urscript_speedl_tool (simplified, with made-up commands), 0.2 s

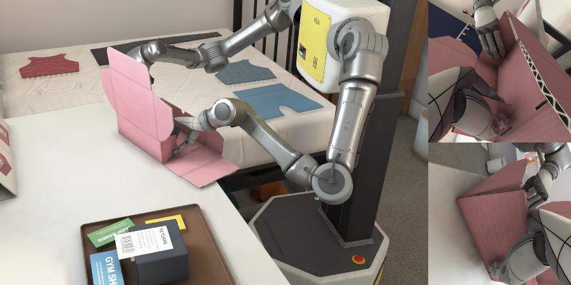R -262 771 1437, -46 74 -49, 68 -6 -73, 5, tips 17 40 133, 24 61 134, 6 61 134, -11 61 131. L -114 776 1259, -44 88 -16, 73 25 -63, 0, tips 18 -48 132, 25 -61 136, 8 -60 136, -11 -61 131. Base. Camera 1578, 0 51 86, 100 -1 0

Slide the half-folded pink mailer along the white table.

right: speedl(in_tool([0.000, 0.000, 0.000, 0.00, 0.00, 0.00]), a=5)
right: rq_move(255)
right: set_thumb([0.000, -0.014, 0.008])
right: set_index([0.000, 0.000, 0.000])
right: set_middle([0.000, 0.000, 0.000])
right: set_ring([0.000, 0.000, 0.000])
left: speedl(in_tool([-0.001, 0.000, 0.002, 0.00, 0.00, 0.00]), a=5)
left: rq_move(255)
left: set_thumb([0.000, 0.000, 0.000])
left: set_index([0.000, 0.000, 0.000])
left: set_middle([0.000, 0.000, 0.000])
left: set_ring([0.000, 0.000, 0.000])
set_base([0.000, 0.000, 0.00])
